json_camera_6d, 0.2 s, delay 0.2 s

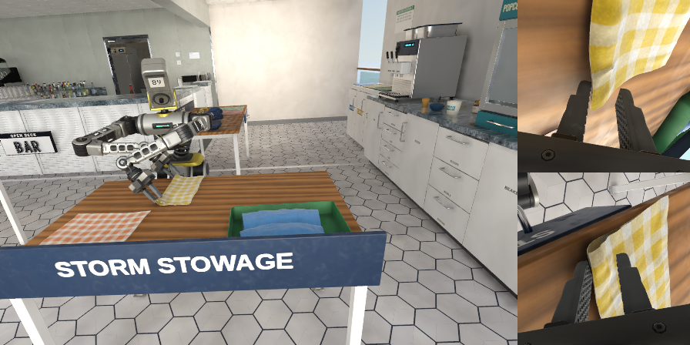R -457 9 1495, 68 68 27, 73 -63 -27, 26. L -461 115 1236, 66 74 7, 73 -63 -27, 26. Base. Camera 1377, -6 -93 -38
{"right": {"position": [-0.457, 0.009, 1.495], "rotation": [0.013, -0.376, 0.926, 0.729, -0.630, -0.266], "gripper": 0.026}, "left": {"position": [-0.461, 0.115, 1.236], "rotation": [0.158, -0.229, 0.960, 0.730, -0.628, -0.270], "gripper": 0.026}, "base": [0.000, 0.000, 0.000]}

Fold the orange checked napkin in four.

{"right": {"position": [-0.490, -0.019, 1.482], "rotation": [0.014, -0.375, 0.927, 0.742, -0.618, -0.261], "gripper": 0.035}, "left": {"position": [-0.489, 0.084, 1.232], "rotation": [0.157, -0.223, 0.962, 0.735, -0.624, -0.265], "gripper": 0.035}, "base": [0.000, 0.000, 0.000]}
